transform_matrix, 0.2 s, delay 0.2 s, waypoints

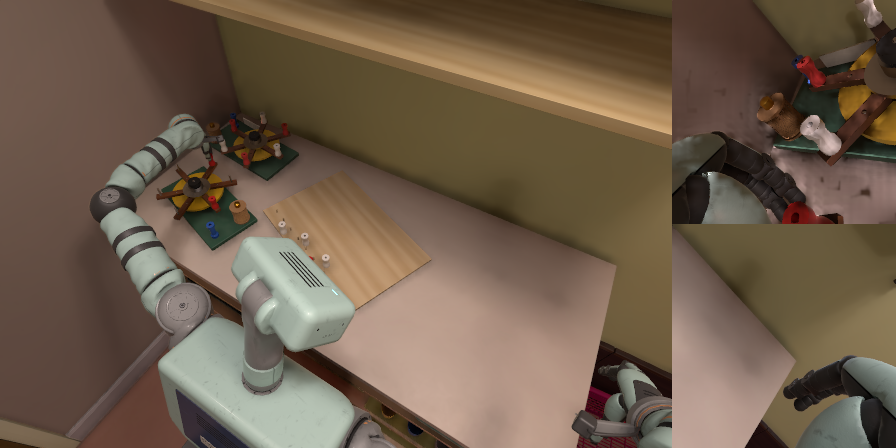R 324 -456 332, 0 0 -100, 100 0 0, 81, tips 13 -10 103, 18 89 104, 3 90 105. L 573 639 102, 4 -2 -100, -63 -78 -1, 14, tips 12 -26 104, 20 -53 106, 6 -52 105. Base. Camera 25 -220 919, 51 35 -79, 53 -84 -3
right matrix: 0.000 1.000 -0.003 0.324 1.000 0.000 0.003 -0.456 0.003 -0.003 -1.000 0.332; gripper: 0.081; thumb: 0.013 -0.010 0.103; index: 0.018 0.089 0.104; middle: 0.003 0.090 0.105
left matrix: 0.775 -0.631 0.041 0.573 -0.631 -0.776 -0.022 0.639 0.046 -0.009 -0.999 0.102; gripper: 0.014; thumb: 0.012 -0.026 0.104; index: 0.020 -0.053 0.106; middle: 0.006 -0.052 0.105
base: 0.000 0.000 0.000

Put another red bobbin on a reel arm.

right matrix: 0.000 1.000 -0.001 0.325 1.000 0.000 0.001 -0.457 0.001 -0.001 -1.000 0.332
left matrix: 0.775 -0.631 0.041 0.572 -0.630 -0.776 -0.022 0.639 0.046 -0.009 -0.999 0.100; gripper: 0.000; thumb: 0.013 -0.034 0.102; index: 0.019 -0.048 0.104; middle: 0.006 -0.049 0.104
base: 0.000 0.000 -0.001
